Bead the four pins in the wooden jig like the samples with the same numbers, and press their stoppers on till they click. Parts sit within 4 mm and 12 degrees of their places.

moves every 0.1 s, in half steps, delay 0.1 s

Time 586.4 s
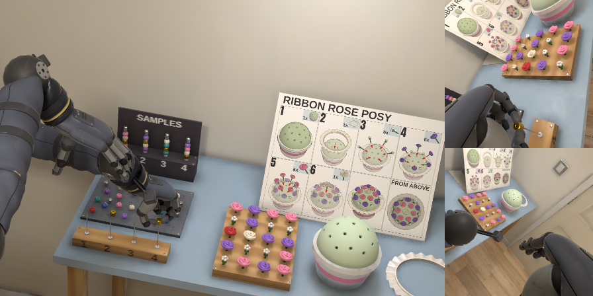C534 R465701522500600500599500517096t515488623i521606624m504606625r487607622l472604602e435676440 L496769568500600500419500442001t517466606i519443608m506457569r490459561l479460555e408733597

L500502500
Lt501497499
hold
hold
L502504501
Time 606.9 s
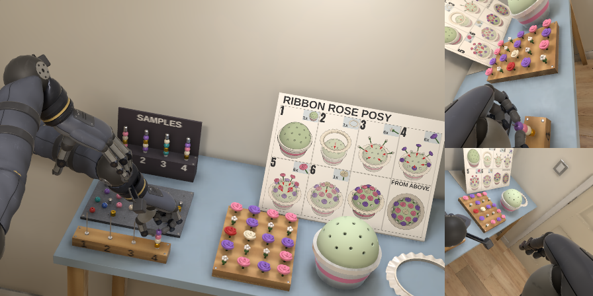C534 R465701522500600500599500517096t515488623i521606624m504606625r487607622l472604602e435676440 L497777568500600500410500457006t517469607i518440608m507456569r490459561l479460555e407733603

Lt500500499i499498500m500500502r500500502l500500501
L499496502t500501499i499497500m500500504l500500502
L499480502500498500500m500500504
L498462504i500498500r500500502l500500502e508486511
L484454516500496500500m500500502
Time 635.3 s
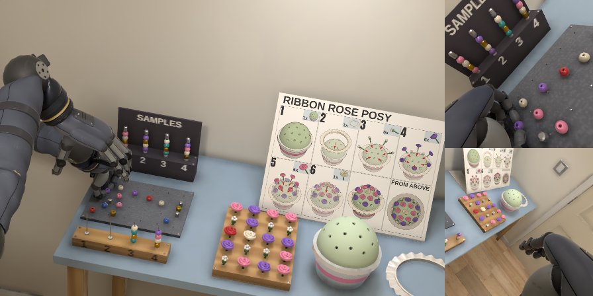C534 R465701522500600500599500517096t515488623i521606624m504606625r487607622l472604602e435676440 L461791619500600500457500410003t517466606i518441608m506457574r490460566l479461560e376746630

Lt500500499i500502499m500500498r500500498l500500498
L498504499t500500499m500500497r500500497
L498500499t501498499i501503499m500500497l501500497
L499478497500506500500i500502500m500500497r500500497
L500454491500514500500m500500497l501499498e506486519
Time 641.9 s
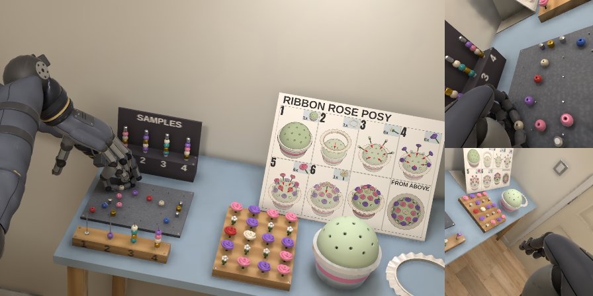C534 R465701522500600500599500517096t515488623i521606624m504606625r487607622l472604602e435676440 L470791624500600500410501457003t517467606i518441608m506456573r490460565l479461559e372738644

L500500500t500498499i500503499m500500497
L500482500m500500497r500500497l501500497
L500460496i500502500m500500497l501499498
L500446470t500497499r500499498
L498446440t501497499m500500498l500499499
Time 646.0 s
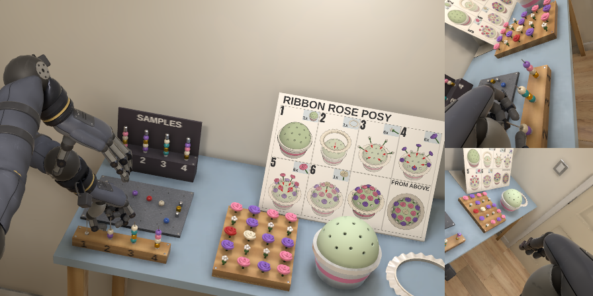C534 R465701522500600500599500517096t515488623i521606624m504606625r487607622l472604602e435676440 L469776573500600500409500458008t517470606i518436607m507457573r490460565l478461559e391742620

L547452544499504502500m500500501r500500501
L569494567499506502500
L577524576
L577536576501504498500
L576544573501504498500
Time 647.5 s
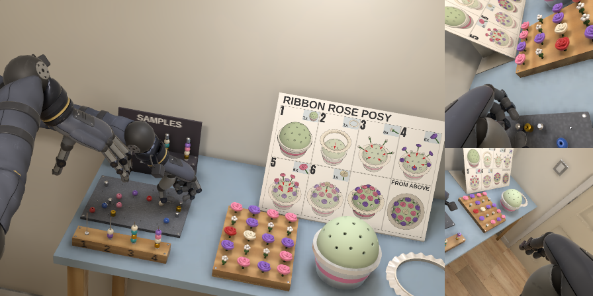C534 R465701522500600500599500517096t515488623i521606624m504606625r487607622l472604602e435676440 L506784608500600500406500467008t518470606i518436607m507457574r490460566l478461559e405729619

hold
L503518499
L506534497
L505534496t500498499i500502499m500500499r500500499l501500499
L501520498t500497500i500503500m499500500r500500501l501500500
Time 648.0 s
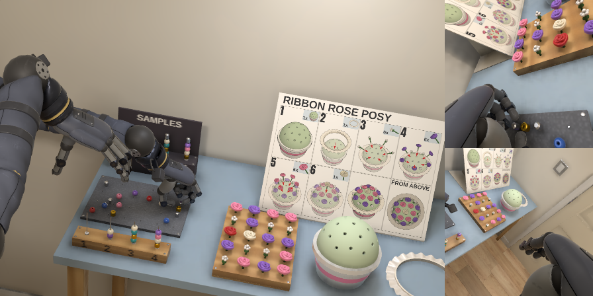C534 R465701522500600500599500517096t515488623i521606624m504606625r487607622l472604602e435676440 L507789608500600500406500467008t518470606i518436607m507457574r490460566l478461559e406729616

L498512499t500495501i500504501r500500501
L500506500t500496501i500504501m500500501r500500501
Li501505500
hold
Lt500503499i500501499
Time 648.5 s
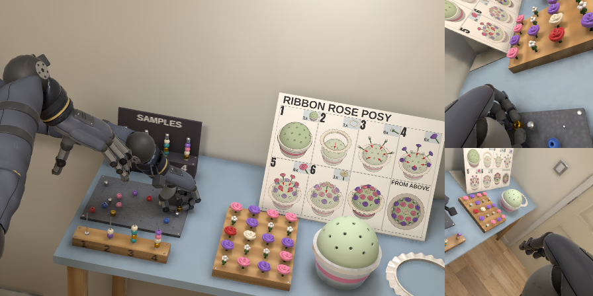C534 R465701522500600500599500517096t515488623i521606624m504606625r487607622l472604602e435676440 L507791608500600500406500467001t518465607i518441608m506457574r490460566l479461559e406729615

Lt500500498i500501499m500500498r500500498l500500499
L497498501m500500497r500500497l500500498
L497480501i500502499m500500497e499492515
L496460498t500499500i500502500m500500497r500500497l500500498
L479446480m500500497l500500498
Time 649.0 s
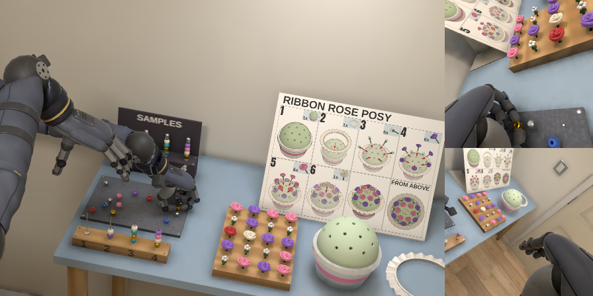C534 R465701522500600500599500517096t515488623i521606624m504606625r487607622l472604602e435676440 L507788608500600501406500466001t517466605i518442607m506457572r490460564l479460557e405728618

L457446458r500499498
L439452444t500498500i500503499m500499498r500499498
L431458438
L431460435l500499499
L431460433
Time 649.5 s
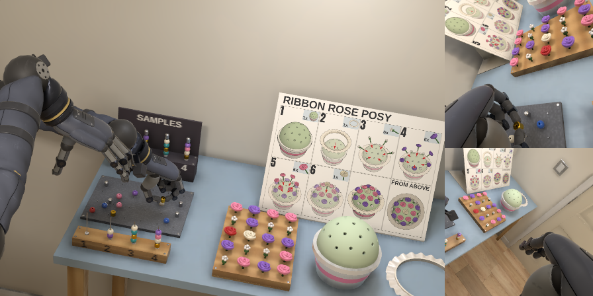C534 R465701522500600500599500517096t515488623i521606624m504606625r487607622l472604602e435676440 L493775595501600501406501466002t517466606i518443608m507456568r490459561l479460556e397734624

L427466433e484516505
L427474433499502502500e485516499
L432484436e486518492
L438494442499500502500e487518486
L454502455
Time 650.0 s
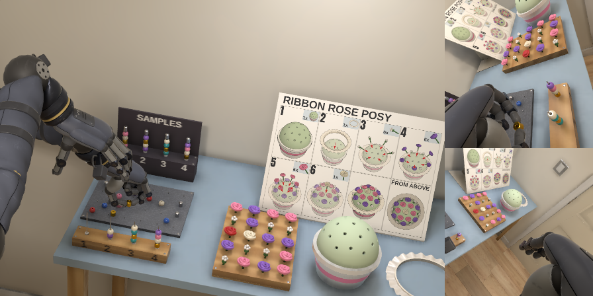C534 R465701522500600500599500517096t515488623i521606624m504606625r487607622l472604602e435676440 L475768578501600500406501467002t517466606i518443608m507456568r490459561l478459555e393739623

L471506470
L485508485
L495506497
L500504500
hold
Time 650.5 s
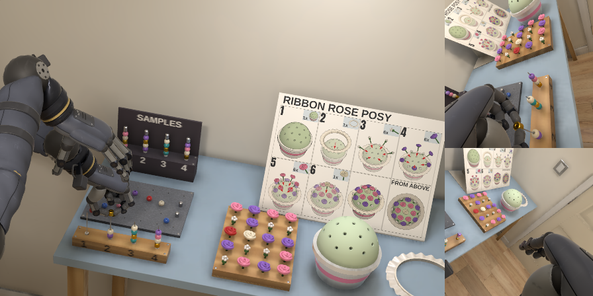C534 R465701522500600500599500517096t515488623i521606624m504606625r487607622l472604602e435676440 L469769573500600500406500467002t517466606i518443608m507456568r490459561l478459555e392741622

hold
hold
L500504500
L500510500
L500514500
L500518500
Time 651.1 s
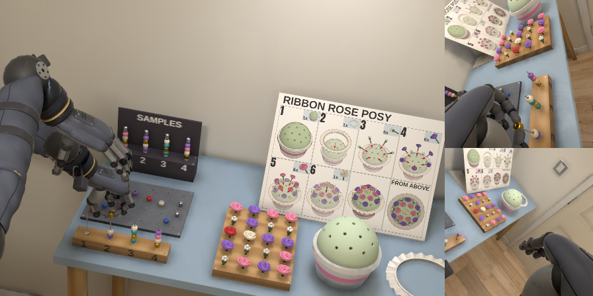C534 R465701522500600500599500517096t515488623i521606624m504606625r487607622l472604602e435676440 L470771573500600500406500467002t517466606i518443608m507456568r490459561l478459555e391741621

L500532500
L500546500i500502499
L500538500t500499500i500501500
L498518499t500501500i500499500
L498504499t500503500i500498500
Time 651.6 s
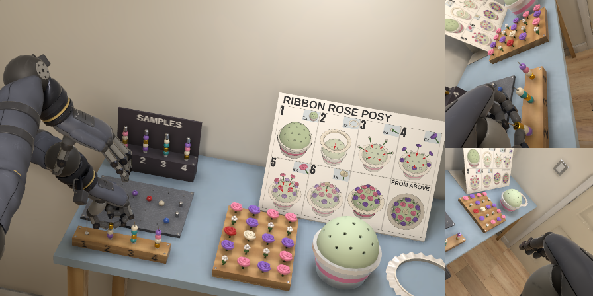C534 R465701522500600500599500517096t515488623i521606624m504606625r487607622l472604602e435676440 L470779573500600500406500467002t517466607i518443608m507456568r490459561l478459555e389743621

Lt500503500i500497500
L500500500
Lt501500500i499497500m500500502r500500502l500500501
L500496500t500501500i499496500m500501504l500500502
L500478500500504500500m500501505
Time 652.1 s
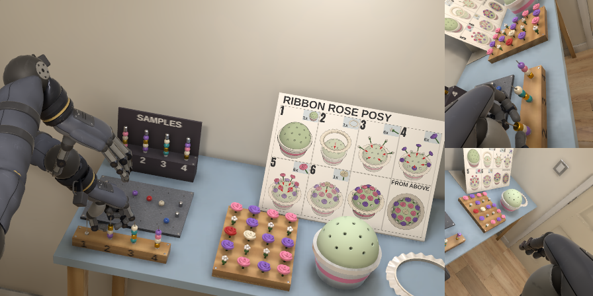C534 R465701522500600500599500517096t515488623i521606624m504606625r487607622l472604602e435676440 L470780572500600500406500467007t518469607i518439608m507456569r490459562l478460555e389744621

L501456503500508500500r500500502l500500502
L504440518500510500500r500500502e513476527
L507440538500512500500r500500502e509470541
L514470567500514500500m500500501r500500502l500500501
L518506589499514502500
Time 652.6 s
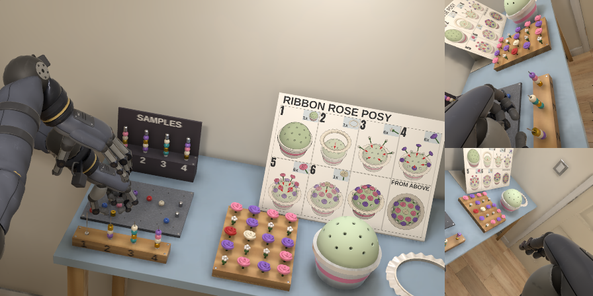C534 R465701522500600500599500517096t515488623i521606624m504606625r487607622l472604602e435676440 L471768578500600500403500475009t517470607i518436608m507457573r490459564l478460558e390738629

L518530601500512500500r500501501
L519538599500512500500l501501501
L518542596500514500500
L518542594498514499500l501501501
L516540588498514499500
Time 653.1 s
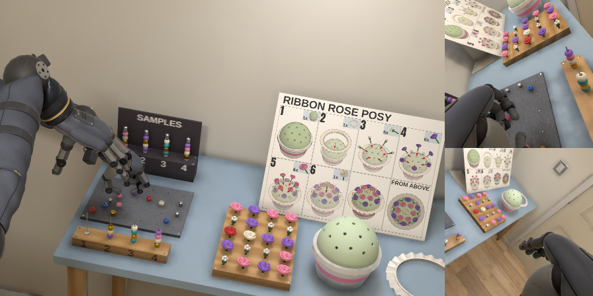C534 R465701522500600500599500517096t515488623i521606624m504606625r487607622l472604602e435676440 L476778606500600500401500489009t517470607i518436608m507457574r490460566l479461559e381734642

L514534578501512498500
L511524560501510498500e491482520
L508518541500508500500
L504510522500506500500
L501504510
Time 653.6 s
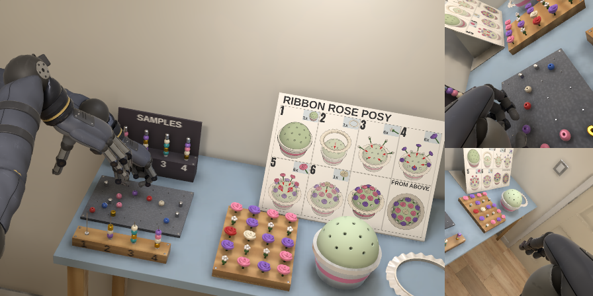C534 R465701522500600500599500517096t515488623i521606624m504606625r487607622l472604602e435676440 L479784620500600500400500497009t517470607i518436608m507457574r490460566l479461559e379731646

hold
hold
hold
L503520495
L505536491i500501500
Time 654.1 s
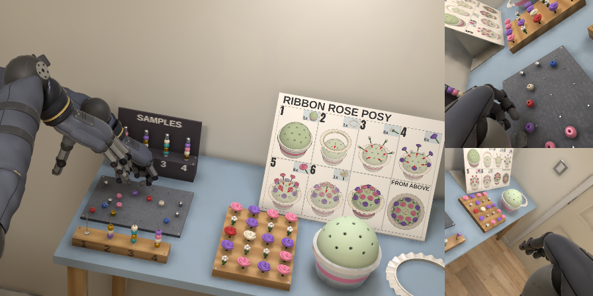C534 R465701522500600500599500517096t515488623i521606624m504606625r487607622l472604602e435676440 L479785621500600500400500498009t517470607i518436608m507457574r490460566l479461559e379731646

L504534493t500497499i500503499m500499499r500500499l500500499
L501520498t500497500i500504500m500499500r500499500l500501500
L500512500t500495500i501505500l500500501
L499508502i500505500r500500501l500500501
Lt500499500
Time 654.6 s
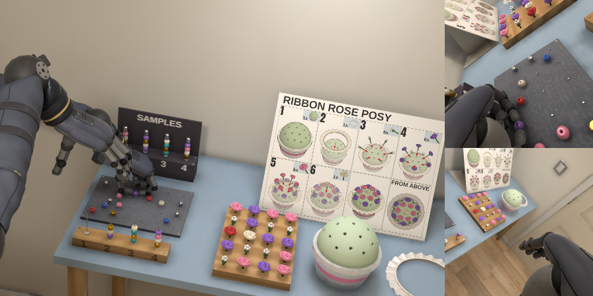C534 R465701522500600500599500517096t515488623i521606624m504606625r487607622l472604602e435676440 L480791620500600500400500498003t517466607i518440608m507456574r490459566l479461560e379733644

Lt500501499i500502499m500500499r500500499l500500499
Lm500500497r500500497l500500497
Lt501498499i501503499
L498500499i500502500m500500497r500500497
L498482499500496500500m500500497r500500497l501499498
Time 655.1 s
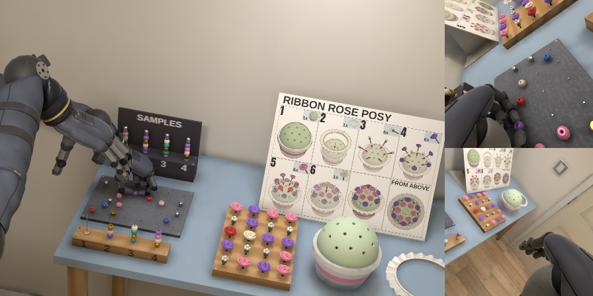C534 R465701522500600500599500517096t515488623i521606624m504606625r487607622l472604602e435676440 L480791620500600500400500498003t518467606i519441608m507456571r490460563l478461557e379733644

L498462495500492500500r500499498
L494448474500490500500t500497499i500503499
L487446448500488500500r500499499l500500499
L485452426500488500500
L483458414500488500500
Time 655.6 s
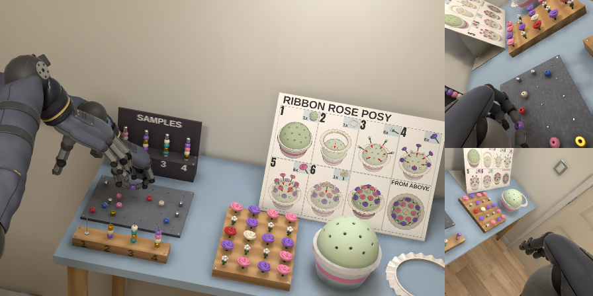C534 R465701522500600500599500517096t515488623i521606624m504606625r487607622l472604602e435676440 L477779610500600500401500489003t517467606i518442608m507456569r490459561l479460555e380733643

L482462408500488500500
L481462410500486500500e529512463
L481464410499486502500e534510459
L481468410501488503500
L480480414502488501500
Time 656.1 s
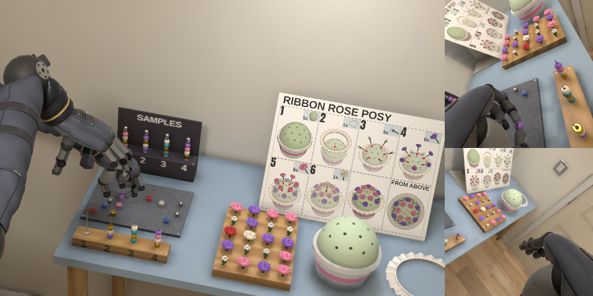C534 R465701522500600500599500517096t515488623i521606624m504606625r487607622l472604602e435676440 L472769586500600500403500477003t517467606i518442608m507456569r490459561l479460555e388737632

L482492424500488500500
L487502445500490500500
L492506464500492500500
L496506482
L498506492
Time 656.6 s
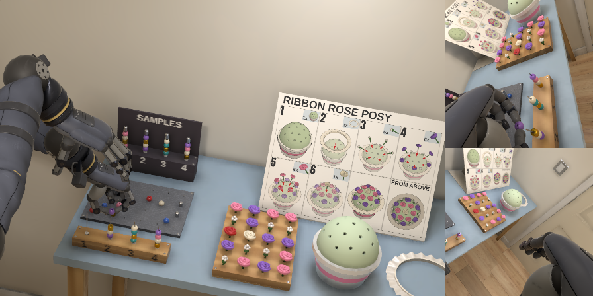C534 R465701522500600500599500517096t515488623i521606624m504606625r487607622l472604602e435676440 L469769573501600500405500468003t517467606i518442608m507456569r490459561l479460555e391741622

hold
hold
hold
L499504502
L499510502
L499516502
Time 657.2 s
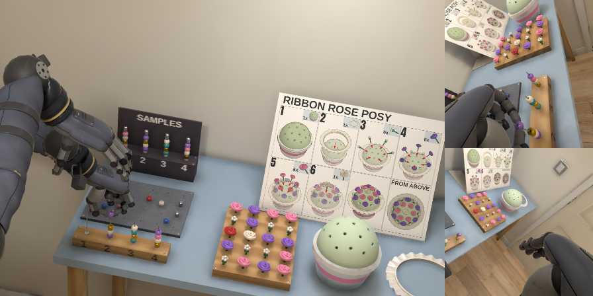C534 R465701522500600500599500517096t515488623i521606624m504606625r487607622l472604602e435676440 L469770573500600500405500469003t517467606i518442608m507456569r490459561l479460555e391741622

L499518502
L500522500
L500524500t500498499i500502499
L500520500t500499500i500501500
L500514500t500501500i500499500
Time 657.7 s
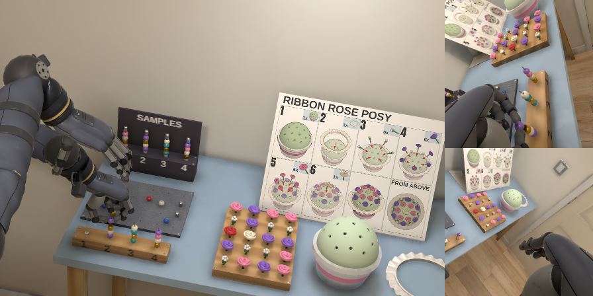C534 R465701522500600500599500517096t515488623i521606624m504606625r487607622l472604602e435676440 L469776573500600500405500469003t517467606i518442608m507456569r490459561l479460555e389743622

Lt500503500i500498500
Li500498500
Li500498500
Lt500499500i499498500m500500502r500500502l500500501
Lt500499500i500498499m500500504r500501503l500500502
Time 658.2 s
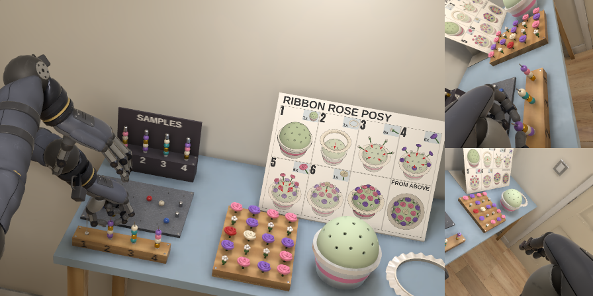C534 R465701522500600500599500517096t515488623i521606624m504606625r487607622l472604602e435676440 L469777573500600500405500469007t517469606i518439608m507456569r491459561l479460555e389743622

L500496500t500501500i499497499
L500476500r500501503l500500502e511490506
L499456506i500499500m499500502l500500502
L500454534
L500468564499502502500r499500501
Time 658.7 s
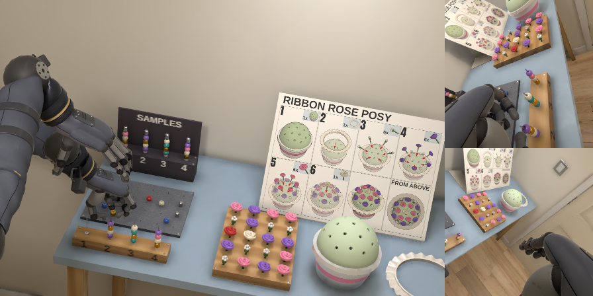C534 R465701522500600500599500517096t515488623i521606624m504606625r487607622l472604602e435676440 L469770575501600500405501469009t517470606i518436608m506456573r491460565l478460558e390740624

L500498589m500500501l501501501
L499526602500502500500
L498544604500502500500e451488562
L499550599500502500500e452486556
L501546591500502500500e457488545
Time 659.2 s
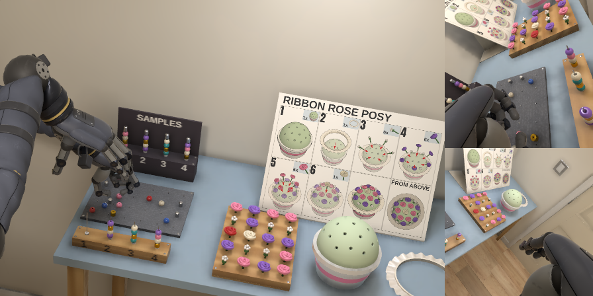C534 R465701522500600500599500517096t515488623i521606624m504606625r487607622l472604602e435676440 L469776601500600500404500471009t517470606i518436608m506456574r490460566l479461559e379737640

L499542581500502500500e463490535
L498532563e473492524
L499522543
L499512522
L500506509
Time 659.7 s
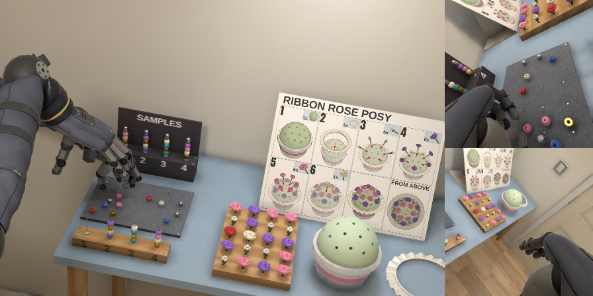C534 R465701522500600500599500517096t515488623i521606624m504606625r487607622l472604602e435676440 L469784616500600500404500472009t517470606i518436608m506456574r490460566l479461559e373735646

hold
L500500500
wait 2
L504518497
L506534494
L503534495500502500500t500497499i500502499m500500499r500499499l500500499
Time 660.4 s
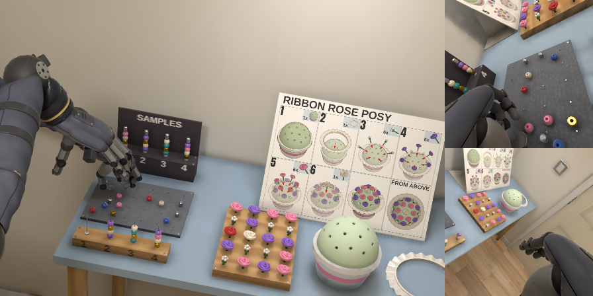C534 R465701522500600500599500517096t515488623i521606624m504606625r487607622l472604602e435676440 L470787616500600500404500471009t517470606i518436608m506456574r490460566l479461559e373737644

L501522498t500497500i500503500m500500501r500499500l500500501
L500512500t500495500i500505500m500500501
L500506500m500500501r500500501l500500501
Li500505500
Lt500502500i500501500
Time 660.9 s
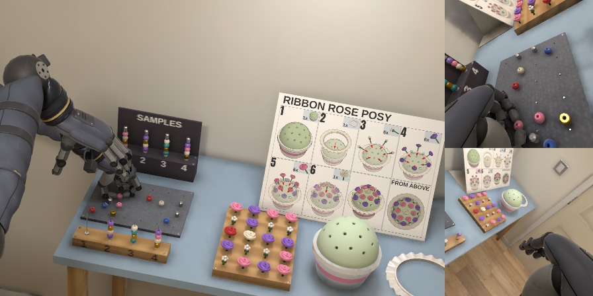C534 R465701522500600500599500517096t515488623i521606624m504606625r487607622l472604602e435676440 L470791615500600500404500472003t517466607i518440608m506457575r490460566l478461560e373737643

Lt500501499i500502499m500500497r500500498l500500498
Li500501499r500500497l501500497
L498498499t500498499i500502500m500500497
L498480499m500500497r500500497l501499498
L498458495500498500500m500500497l500499498
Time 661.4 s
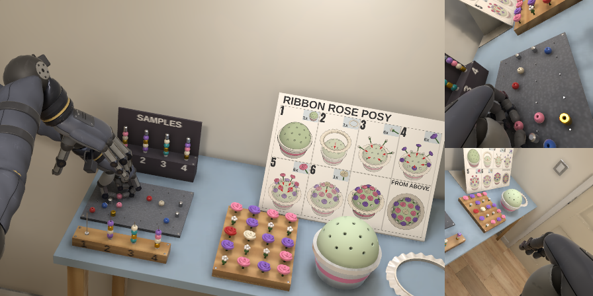C534 R465701522500600500599500517096t515488623i521606624m504606625r487607622l472604602e435676440 L470790615500600500404500472003t517467606i518441608m506457571r490460563l479461557e373737644

L491442470t500498499i500502499r500499498
L481440439500498500500
L473444419r500499499e518504484
L469450410e524508477
L468454408502498501500i500503499e529512468
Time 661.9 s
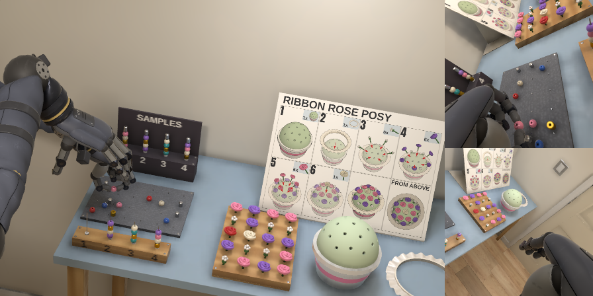C534 R465701522500600500599500517096t515488623i521606624m504606625r487607622l472604602e435676440 L465776602500600500404500471002t517466606i518441608m506457569r490459561l479460555e376737641

L468458408
L468470412499498502500
L471486419
L479498438500498500500
L484504457
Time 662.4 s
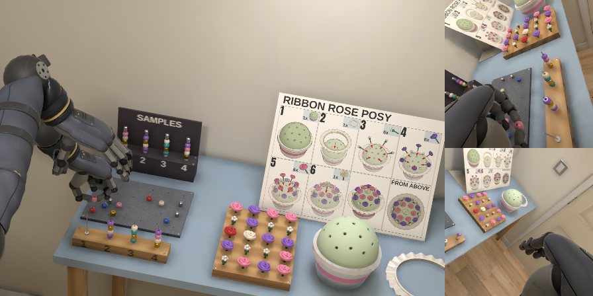C534 R465701522500600500599500517096t515488623i521606624m504606625r487607622l472604602e435676440 L457768579500600500405500469002t517466606i518441608m506457569r490459561l479460555e383742630

L491506479
L498506492
L500504500
hold
hold
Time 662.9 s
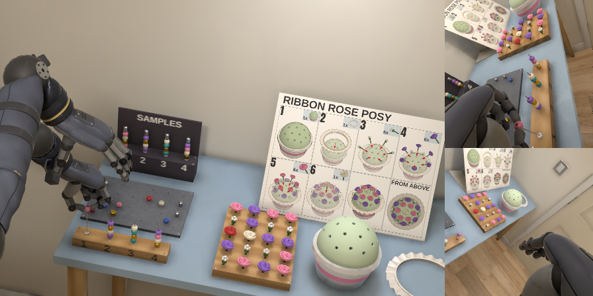C534 R465701522500600500599500517096t515488623i521606624m504606625r487607622l472604602e435676440 L456769575500600500405500469002t517466606i518441608m506457569r490459561l479460555e383743628

hold
L499506502
L499512502
L499514502
L500518500
L500532500
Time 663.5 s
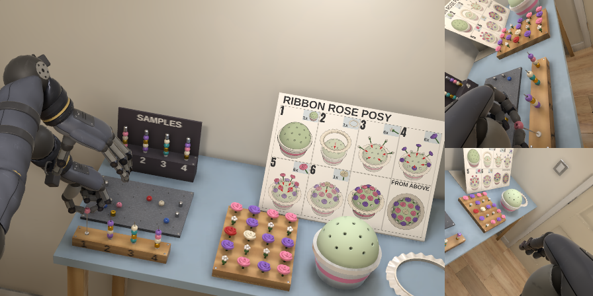C534 R465701522500600500599500517096t515488623i521606624m504606625r487607622l472604602e435676440 L456772575500600500405500469002t517466606i518441608m506457569r490459561l479460555e382744628

L500548500
L500556500e486508501
L500554500t500499500i500502499
L499538502i500501500
L498520499t500501500i500499500
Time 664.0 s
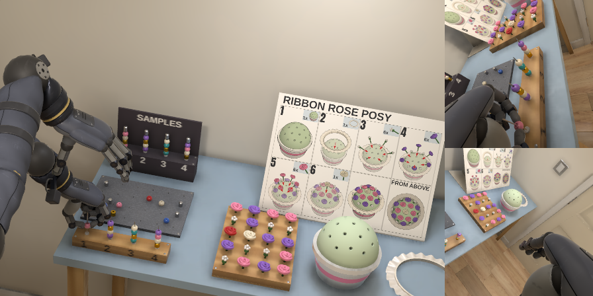C534 R465701522500600500599500517096t515488623i521606624m504606625r487607622l472604602e435676440 L456785575500600500405500469002t517466606i518441608m506457569r490459561l479460555e378746628

Lt500503501i500498500
hold
Lt500502500
Lt500499499i499498500m500500502r500500501l500500501
L500496500t500501500i499497500m500500503r500501503l500500502
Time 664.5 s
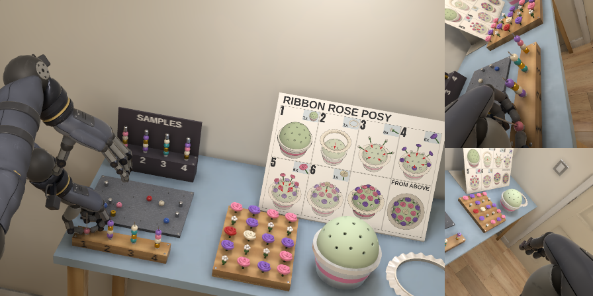C534 R465701522500600500599500517096t515488623i521606624m504606625r487607622l472604602e435676440 L456786575500600500405500469006t517469606i518439608m506457569r490459561l479460555e378747628

L500478500500498500500t500501500m500500504l501501503
L500456500m500500502r500501503
L500432500500496500500m500500502r500500502l500500502
L505418503500494500500m500500502r500500502l500500501
L528432520500494500500l500500501
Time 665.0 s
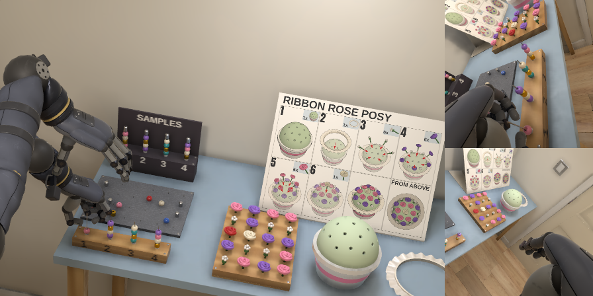C534 R465701522500600500599500517096t515488623i521606624m504606625r487607622l472604602e435676440 L456775575500600500406500466008t517470606i518436608m506457573r490460565l479461559e382745627

L554460538499494502500e534472509
L572490552499494502500e530472512
L580508559500494500500e526476507
L581522560501494498500
L580528559501494498500
